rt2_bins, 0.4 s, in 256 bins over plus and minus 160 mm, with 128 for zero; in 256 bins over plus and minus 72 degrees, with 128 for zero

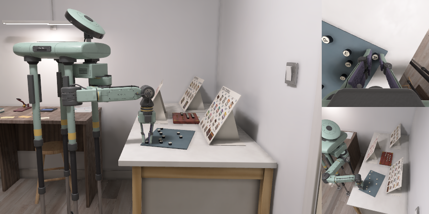R 586 -203 28, 0 0 -100, -89 -45 0, 19. Base. Camera 1022 -1515 462, -26 95 -19, 96 27 1

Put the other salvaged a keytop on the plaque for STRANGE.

0 128 128 132 128 128 128 238 128 128 128
